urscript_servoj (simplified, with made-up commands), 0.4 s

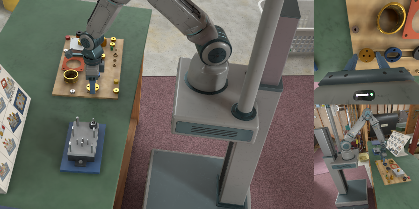R joints -16 40 -19 120 29 25 -35, 491 1 29, 0 0 -100, 16 -99 0, 56. Torso joints 511. Base. Camera 194 1416 1286, 2 -73 -68, -99 -10 8
servoj([-0.2721, 0.6921, -0.3255, 2.0896, 0.5077, 0.4397, -0.6093])
rq_move(124)
set_torso([0.511])
set_base([0.000, 0.000, 0.0000])

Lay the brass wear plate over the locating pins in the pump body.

rq_move(138)
set_base([0.000, 0.000, -0.0005])
